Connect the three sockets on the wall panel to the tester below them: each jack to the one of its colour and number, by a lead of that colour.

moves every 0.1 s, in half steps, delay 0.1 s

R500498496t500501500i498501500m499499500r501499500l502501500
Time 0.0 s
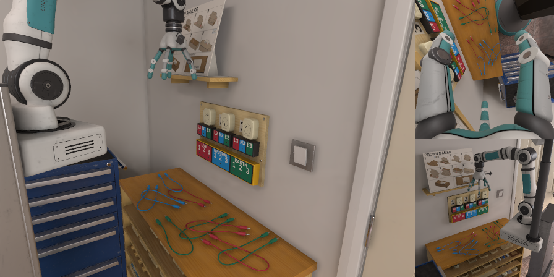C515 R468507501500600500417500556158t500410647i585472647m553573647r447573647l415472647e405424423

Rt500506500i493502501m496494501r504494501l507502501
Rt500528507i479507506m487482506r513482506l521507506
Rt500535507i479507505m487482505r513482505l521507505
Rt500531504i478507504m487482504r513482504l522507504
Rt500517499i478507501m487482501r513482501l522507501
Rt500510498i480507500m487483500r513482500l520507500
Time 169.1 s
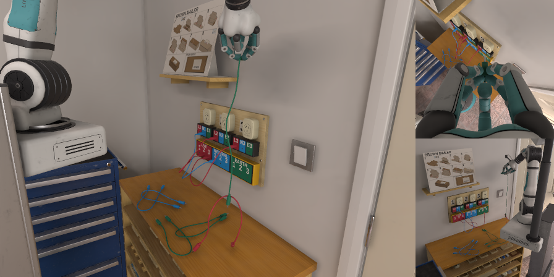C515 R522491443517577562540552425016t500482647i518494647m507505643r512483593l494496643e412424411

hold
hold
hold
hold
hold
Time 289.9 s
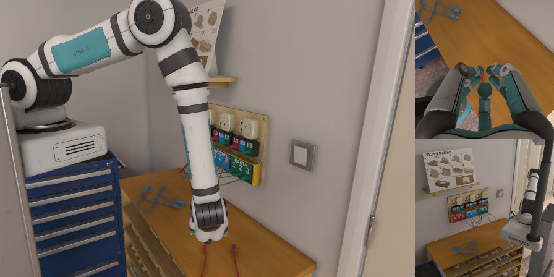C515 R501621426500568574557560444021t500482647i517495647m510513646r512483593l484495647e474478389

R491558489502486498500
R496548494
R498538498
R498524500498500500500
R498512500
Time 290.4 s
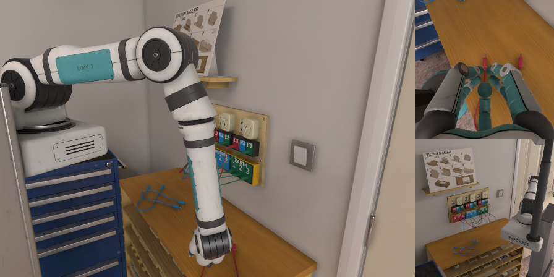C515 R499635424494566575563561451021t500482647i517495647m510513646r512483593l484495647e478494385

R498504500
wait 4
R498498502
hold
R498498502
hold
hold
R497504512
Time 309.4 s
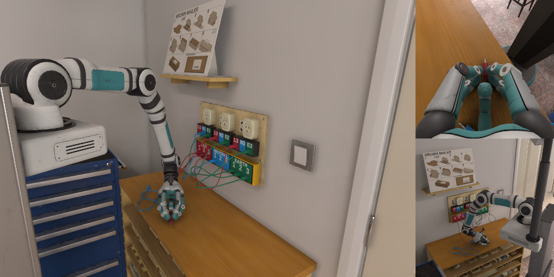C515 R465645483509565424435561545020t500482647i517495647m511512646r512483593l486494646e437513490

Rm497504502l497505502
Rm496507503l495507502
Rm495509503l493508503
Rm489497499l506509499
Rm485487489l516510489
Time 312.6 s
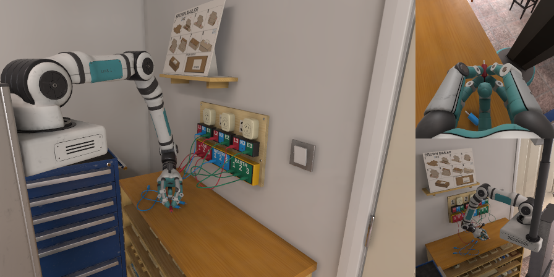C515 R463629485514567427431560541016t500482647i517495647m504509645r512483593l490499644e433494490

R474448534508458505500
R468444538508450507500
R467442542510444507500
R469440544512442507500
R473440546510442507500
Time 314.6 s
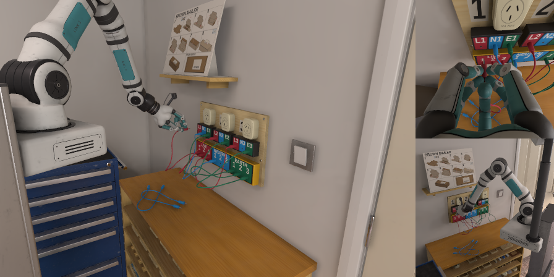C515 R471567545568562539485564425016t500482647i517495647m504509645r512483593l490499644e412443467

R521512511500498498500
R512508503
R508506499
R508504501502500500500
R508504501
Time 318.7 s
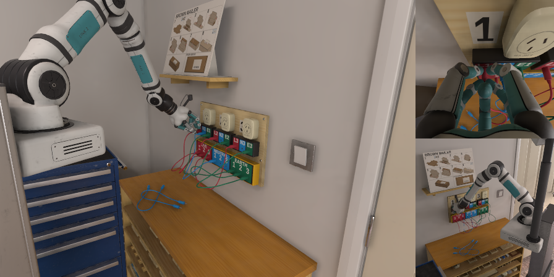C515 R485571555565565539485561423019t500482647i517495647m500514645r512483593l486505644e420450471

R494502492m497490496l510501495
R496498494
hold
Rm494492495l509505494
R500498496m492491493l511506492
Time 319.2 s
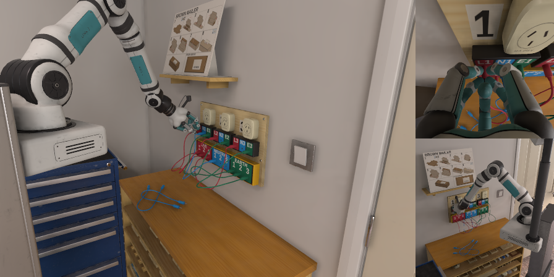C515 R484571554565564540486562423017t500482647i517495647m502511645r512483593l488502644e420450471

Rm503504499l496499499
Rm505508501l491497500
Rm505508500l491497500
Rm505506501l493496502
Rm503499501l500497502
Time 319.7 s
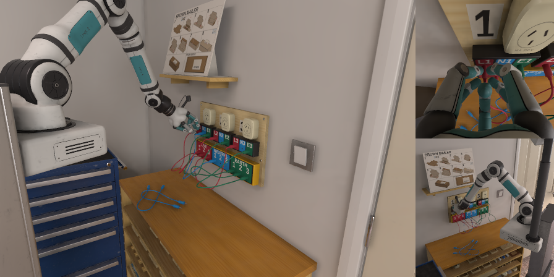C515 R484571554565564540486562423022t500482647i517495647m506518645r512483593l481500644e419450471

Rm502496501l503497502
Rl505498502
Rm500497500
Rm500498500l502499500
hold
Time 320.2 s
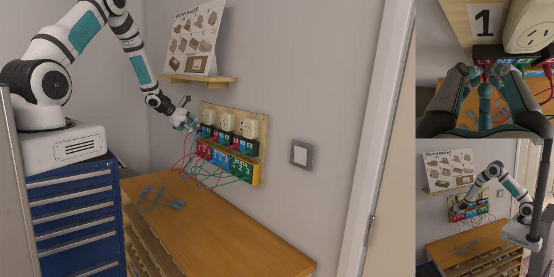C515 R484571554565564540486562423021t500482647i517495647m509514646r512483593l484495647e419450471

hold
R496494494
R489490491
R483486485
R475482480
R462480472
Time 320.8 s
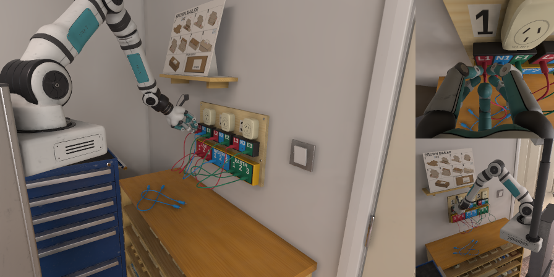C515 R481569552565564540486562423021t500482647i517495647m509513646r512483593l484495646e418448470

R452482467500502500500
R446488463
R443494461
R443502461
R445510459500502502500
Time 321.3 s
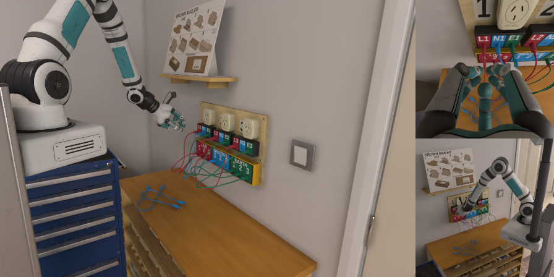C515 R466566543566564539485562423021t500482647i517495647m509513646r512483593l484495646e411441464

R443524457498506502500
R447536455498514500500
R466556462498524500500
R486574471496532502500
R503586478496542502500
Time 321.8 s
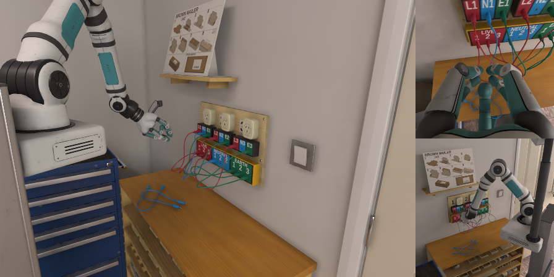C515 R454577532570565529474561425021t500482647i517495647m509513646r512483593l484495646e404443468

R511592481496548500500
R515600481498554500500
R515604479500558500500
R515602479502560500500
R515596481502558500500
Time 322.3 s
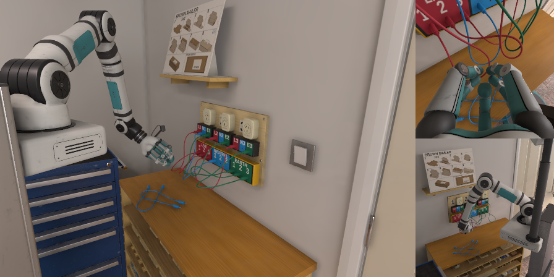C515 R457605527575566491441560446021t500482647i517495647m509513646r512483593l484495646e405467488

R515586483504548500500
R511580485504540502500
R507572490504528502500
R505564492502518502500
R504552494
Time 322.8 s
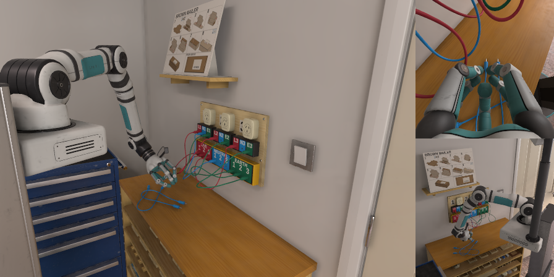C515 R460628523566567465425560474021t500482647i517495647m509513646r512483593l484495646e410494497

R502540498502502500500
R500524498
R500512498
hold
R500500498
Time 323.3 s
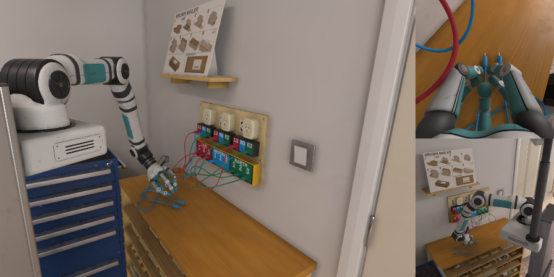C515 R460636522565567463424560476021t500482647i517495647m509513646r512483593l484495646e411504499

hold
hold
R509502491500500500500
R521508485
R529514480498498498500
R533518478498496496500
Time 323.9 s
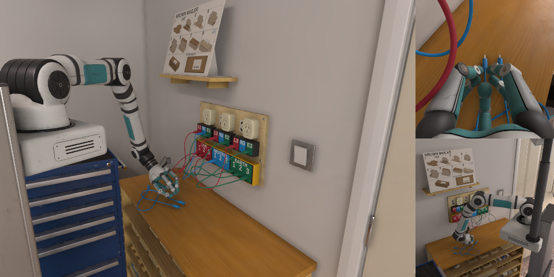C515 R464638520565566463425561475021t500482647i517495647m509513646r512483593l484495646e414505498

R523524483
R511526489
R506522496
R502518496
hold
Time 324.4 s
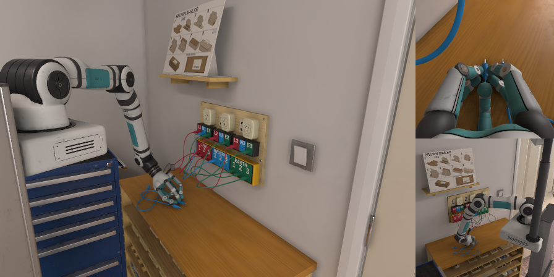C515 R468645518567565464426561474020t500482647i517495647m510512646r512483593l485494646e416512498

R500504496m500502501l499501501
Rm499504502l498503502
Rm499506503l497504503
Rm498509503l495506503
Rm497511503l493507503
Rm490497500l505508500
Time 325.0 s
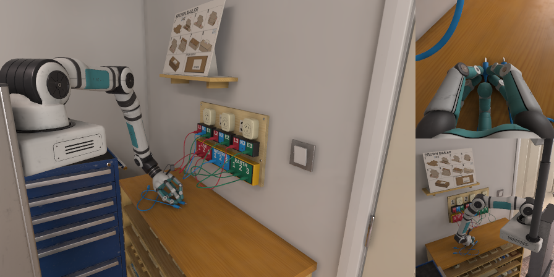C515 R467645519567565464426562474020t500482647i517495647m511511647r512483593l487494647e416512498

Rm486488490l517509488
Rl516508488
Rm492496494l508506493
R502498496500500500500m492498496l506507495
hold
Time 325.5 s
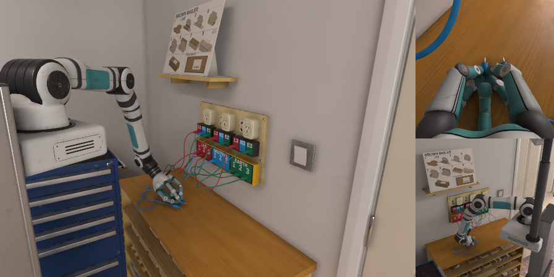C515 R468645518567565464426561474016t500482647i517495647m506507644r512483593l493497644e416512498

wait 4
R500498496
R500494496
R500492498
R500488498
R500482496
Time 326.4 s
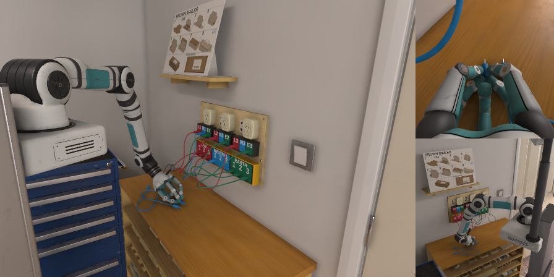C515 R468644518567565464426561474017t500482647i517495647m505509645r512483593l492499644e416511498

R500476498
R500472498
R500472496
R502482498
hold
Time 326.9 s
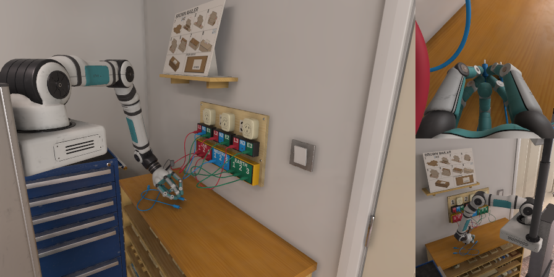C515 R467638518567565464426561474017t500482647i517495647m505510645r512483593l491499644e416505498

hold
hold
Rm491484488l518503487
hold
hold
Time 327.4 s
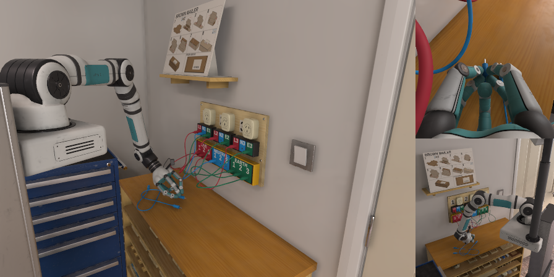C515 R468638518567565464426561474016t500482647i517495647m507506644r512483593l493497644e416505498

Rm488491490l514509489
hold
hold
hold
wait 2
R500490496
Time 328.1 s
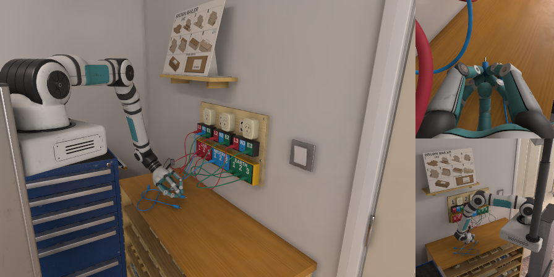C515 R468638518567565464426561474016t500482647i518494647m507506644r512483593l494496643e416505498

R500482496
R498472496
R496462494500498502500
R491454489500494506500
R487452483502492508500
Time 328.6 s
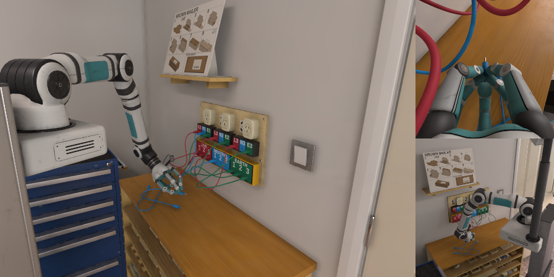C515 R467632518567565464426561473016t500482647i518494647m507506644r512483593l494496643e415499497

R480450475503490510500
R474448472505488514500
R470444468507486518500
R470436466507484520500
R472430472505486520500
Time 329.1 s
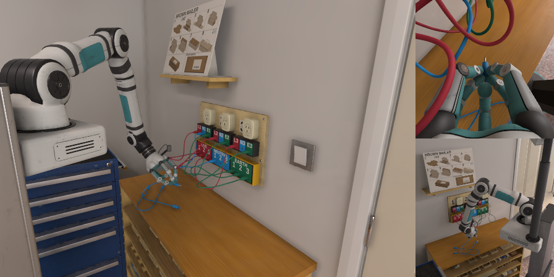C515 R461619512562574474422554467016t500482647i518494647m507506644r512483593l494496643e414477492

R477426479503488518500
R481424487503490516500
R486426493503492514500
R490436495501494510500
R494446498501494508500
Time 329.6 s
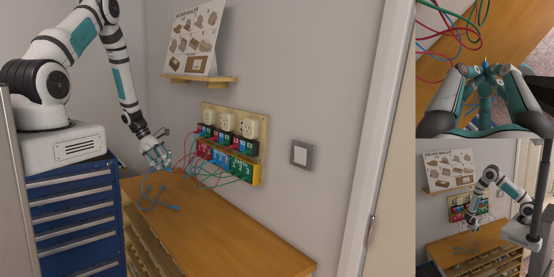C515 R454599508552584484419542459016t500482647i518494647m507506644r512483593l494496643e412453477

R496452500500494506500
R498454500500494506500
R496446498502494506500
R496434498502494508500
R498424496501492508500
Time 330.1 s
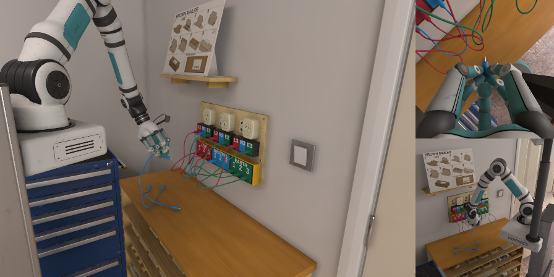C515 R452585508547587488419538455016t500482647i518494647m507506644r512483593l494496643e410442466

R500420494502490506500
R500418494502490506500
R501418492500490506500
R503420492500490506500
R505420490500490504500
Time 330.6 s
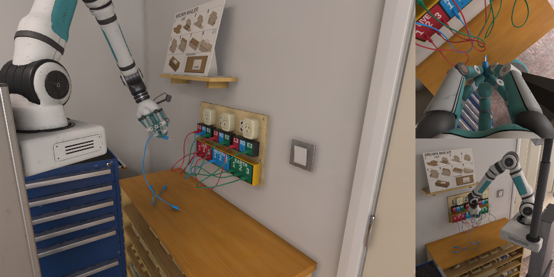C515 R452564508542590494421533448016t500482647i518494647m507505644r512483593l494496643e406430447

R507420488500490504500
R507420486498490504500
R507418486500490504500
R509420487500492506500
R509424485500492506500
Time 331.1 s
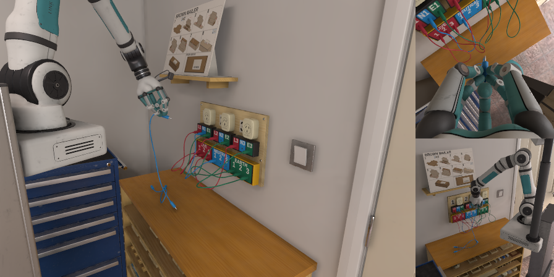C515 R453542505539592498426531440016t500482647i518494647m507505644r512483593l494496643e401424428

R507430488502490506500
R505448490502492504500
R505466492502496502500
R504478496
R502484496500498502500
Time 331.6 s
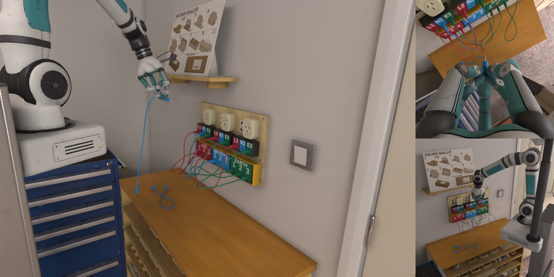C515 R455526503535594503429528436016t500482647i518494647m507505644r512483593l494496643e398422417

R502490496
hold
hold
hold
hold
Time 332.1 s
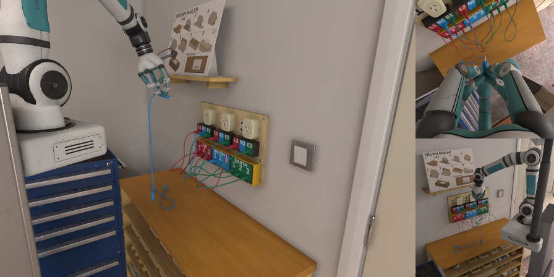C515 R455524503534594503429528435016t500482647i518494647m507505644r512483593l494496643e397422416

hold
hold
hold
hold
hold
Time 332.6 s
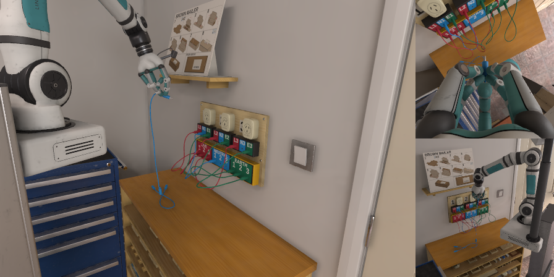C515 R455524503534594503429528435016t500482647i518494647m507505644r512483593l494496643e397422416

hold
hold
hold
hold
hold
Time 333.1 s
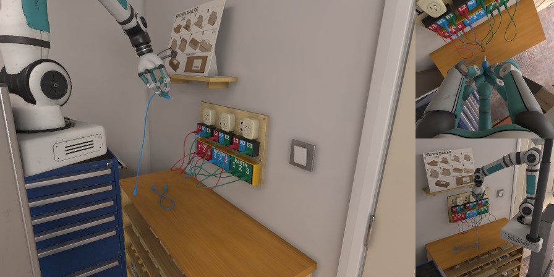C515 R455524503534594503429528435016t500482647i518494647m507505644r512483593l494496643e397422416

hold
hold
hold
hold
hold
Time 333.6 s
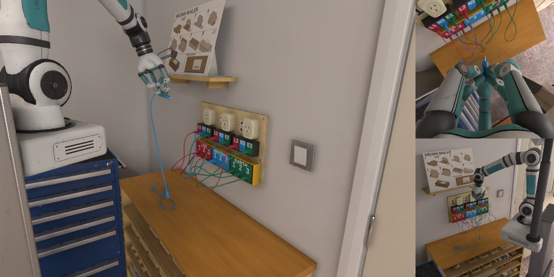C515 R455524503534594503429528435016t500482647i518494647m507505644r512483593l494496643e397422416

hold
hold
hold
hold
hold
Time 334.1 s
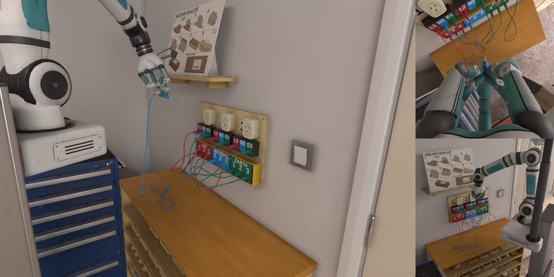C515 R455524503534594503429528435016t500482647i518494647m507505644r512483593l494496643e397422416

hold
hold
hold
hold
hold
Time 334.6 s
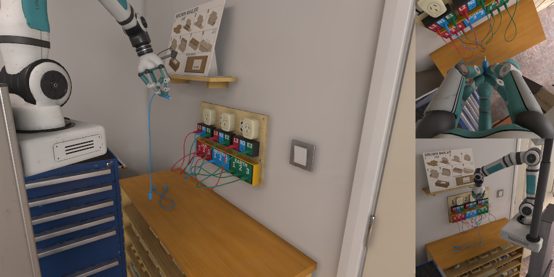C515 R455524503534594503429528435016t500482647i518494647m507505644r512483593l494496643e397422416

hold
hold
hold
hold
hold
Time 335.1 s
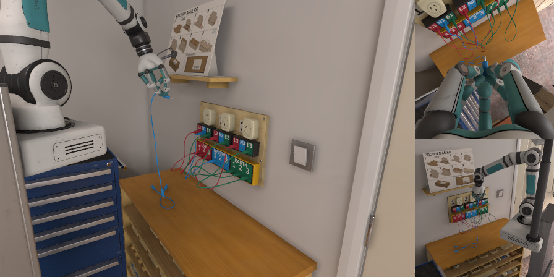C515 R455524503534594503429528435016t500482647i518494647m507505644r512483593l494496643e397422416

hold
hold
hold
hold
hold
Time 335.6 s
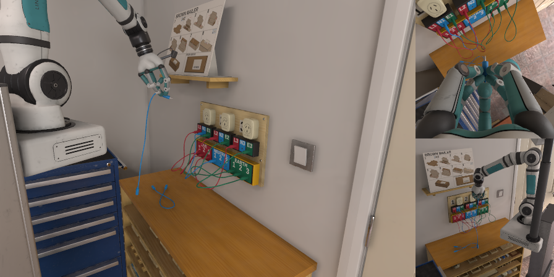C515 R455524503534594503429528435016t500482647i518494647m507505644r512483593l494496643e397422416

hold
hold
hold
hold
hold
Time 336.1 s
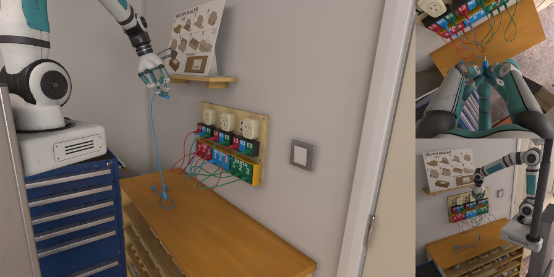C515 R455524503534594503429528435016t500482647i518494647m507505644r512483593l494496643e397422416

hold
hold
hold
hold
hold
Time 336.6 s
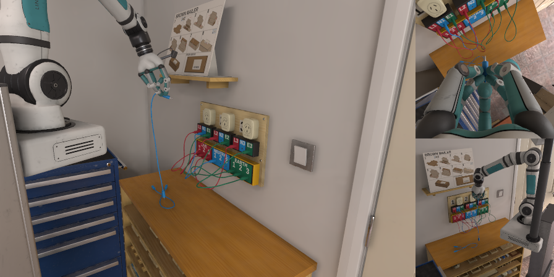C515 R455524503534594503429528435016t500482647i518494647m507505644r512483593l494496643e397422416

hold
hold
hold
hold
hold
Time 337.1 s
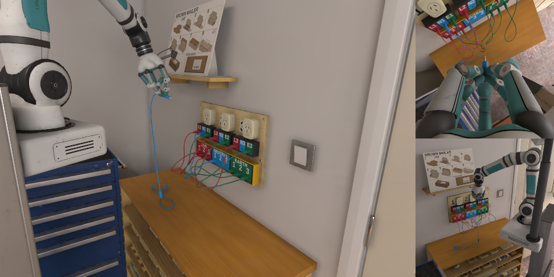C515 R455524503534594503429528435016t500482647i518494647m507505644r512483593l494496643e397422416

hold
hold
hold
hold
hold
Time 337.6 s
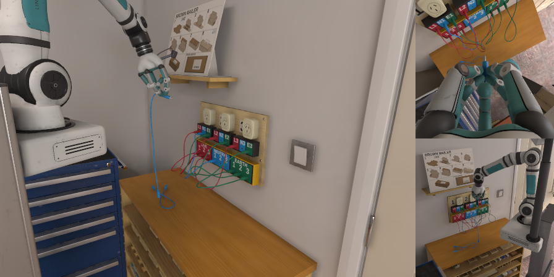C515 R455524503534594503429528435016t500482647i518494647m507505644r512483593l494496643e397422416

hold
hold
hold
hold
hold
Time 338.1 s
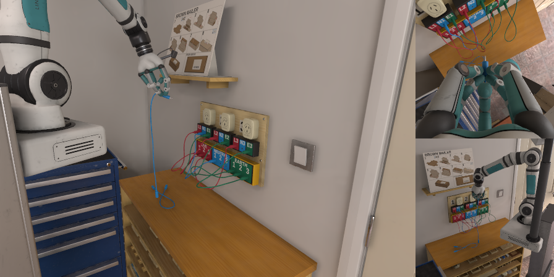C515 R455524503534594503429528435016t500482647i518494647m507505644r512483593l494496643e397422416

hold
hold
hold
hold
hold
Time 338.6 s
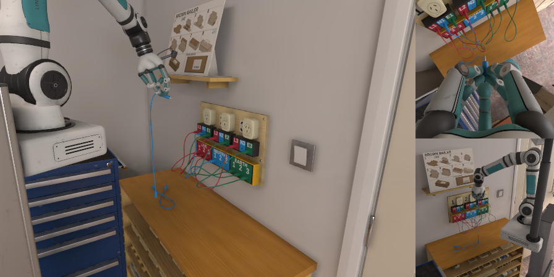C515 R455524503534594503429528435016t500482647i518494647m507505644r512483593l494496643e397422416

hold
hold
hold
hold
hold
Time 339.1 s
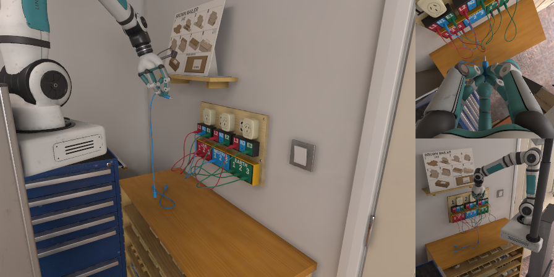C515 R455524503534594503429528435016t500482647i518494647m507505644r512483593l494496643e397422416

hold
hold
hold
hold
hold
R507500490500502500500
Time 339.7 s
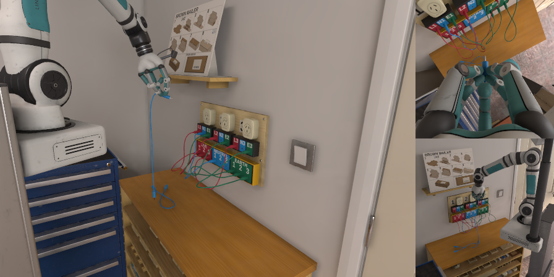C515 R455524503534594503429528435016t500482647i518494647m507505644r512483593l494496643e397422416

R515500481500504498500
R524500468502506496500
R533500454502508496500
R546502437500514496500
R557504424500518494500
